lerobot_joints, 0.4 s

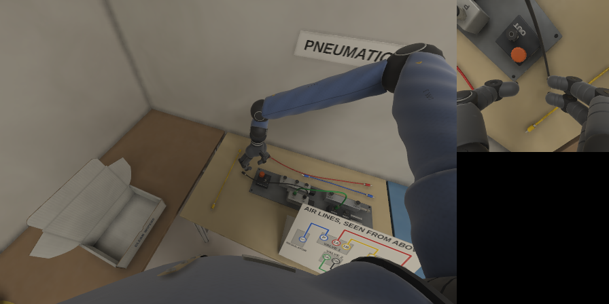R joints 88 27 -123 102 -60 -5 51, 666 -134 94, -7 -3 -100, -37 93 0, 42, tips 0 -33 158, 15 31 160, -15 32 160. Torso joints 916. Base. Camera 133 -6 923, 60 1 -80, 2 -100 0
{"j1.pos": 88.3, "j2.pos": 27.3, "j3.pos": -122.7, "j4.pos": 101.9, "j5.pos": -60.2, "j6.pos": -4.6, "j7.pos": 51.5, "grip.pos": 28, "thumb_x.pos": 0.0, "thumb_y.pos": -33.1, "thumb_z.pos": 158.5, "index_x.pos": 15.2, "index_y.pos": 31.4, "index_z.pos": 160.0, "middle_x.pos": -15.2, "middle_y.pos": 32.0, "middle_z.pos": 159.9, "t1.pos": 916.1, "forward.pos": 0.0, "left.pos": 0.0, "turn_left.pos": 0.0}

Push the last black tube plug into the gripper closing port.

{"j1.pos": 86.5, "j2.pos": 14.4, "j3.pos": -125.6, "j4.pos": 90.4, "j5.pos": -64.3, "j6.pos": 4.0, "j7.pos": 35.5, "grip.pos": 28, "thumb_x.pos": 0.0, "thumb_y.pos": -33.1, "thumb_z.pos": 158.4, "index_x.pos": 15.2, "index_y.pos": 31.5, "index_z.pos": 159.9, "middle_x.pos": -15.2, "middle_y.pos": 32.0, "middle_z.pos": 159.9, "t1.pos": 917.1, "forward.pos": -0.1, "left.pos": 0.0, "turn_left.pos": 0.0}
